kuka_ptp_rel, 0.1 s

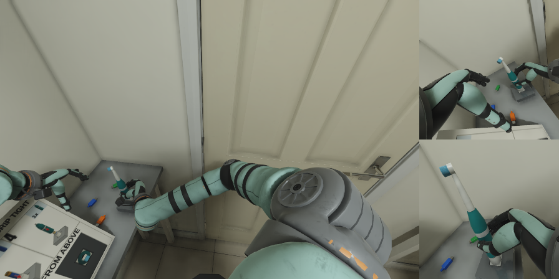R joints 42 31 -73 88 133 82 -30, 554 -103 104, 75 49 -44, 55 -84 0, 21, tips 13 23 104, 18 56 105, 4 57 105. L joints 59 28 -44 84 82 -80 41, 535 10 235, -10 -14 -99, -79 62 0, 81, tips 13 10 103, 20 -89 104, 5 -89 105. Torso joints 414. Base. Camera 57 -61 677, 54 -55 -64, -71 -71 1

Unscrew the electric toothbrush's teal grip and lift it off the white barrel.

R: PTP_REL {A1 0.39, A2 3.39, A3 -0.26, A4 -0.91, A5 2.13, A6 -14.11, A7 4.74}
R: GRIP(6.0)
L: PTP_REL {A1 -0.04, A2 -0.04, A3 -0.02, A4 -0.05, A5 -0.06, A6 0.06, A7 -0.05}
